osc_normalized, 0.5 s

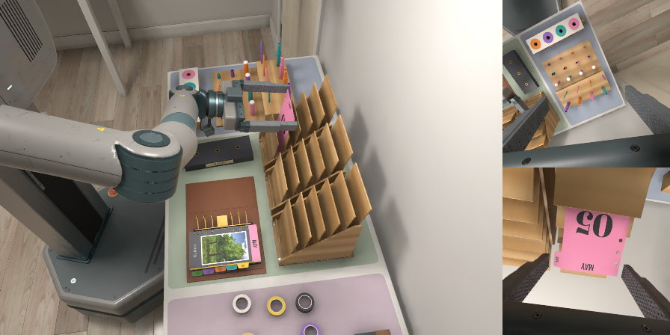R 677 144 195, 94 29 -20, -30 96 0, 121. L 503 420 420, 0 0 -100, 0 100 0, 128. Camera 745 -536 909, -14 55 -82, 98 18 -5

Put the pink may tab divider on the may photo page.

[0.032, 0.012, 0.216, 0.000, 0.000, 0.000, -0.61, 0.000, 0.000, 0.000, 0.000, 0.000, 0.000, -1.00]
